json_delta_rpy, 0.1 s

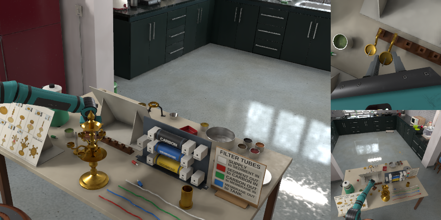R 698 28 87, 26 32 -91, 82 -57 3, 35. Base. Camera -71 -1615 1173, 54 70 -46, 81 -59 5

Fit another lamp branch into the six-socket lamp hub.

{"arm": {"position": {"x": 0.9, "y": -8.5, "z": 19.7}, "rotation": {"roll": -0.6, "pitch": 0.2, "yaw": 3.1}, "grip": 0.01}}
